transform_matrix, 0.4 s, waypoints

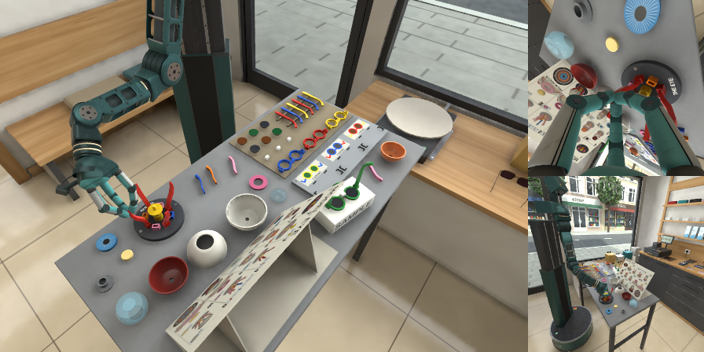R 540 -146 108, 39 43 -81, -91 34 -26, 0, tips 0 -10 152, 5 3 150, -8 5 152. Base. Camera 1014 160 759, -65 5 -75, 7 100 1
matrix: -0.159 -0.906 0.393 0.540 -0.836 0.335 0.434 -0.146 -0.525 -0.260 -0.811 0.108; gripper: 0.000; thumb: 0.000 -0.010 0.152; index: 0.005 0.003 0.150; middle: -0.008 0.005 0.152
base: 0.000 0.000 0.000

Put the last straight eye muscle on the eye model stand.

matrix: -0.153 -0.904 0.400 0.540 -0.832 0.336 0.441 -0.146 -0.533 -0.266 -0.803 0.100; thumb: 0.000 -0.005 0.149; index: 0.004 0.003 0.150; middle: -0.002 -0.001 0.148
base: 0.000 0.000 0.001
